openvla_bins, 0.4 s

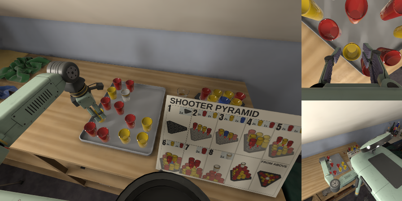R -245 52 650, 15 59 79, 53 63 -57, 61. Base. Head 12 48. Camera 585, 0 -67 -74

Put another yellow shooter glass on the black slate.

128 129 129 128 127 127 85 128 128 128 128 128
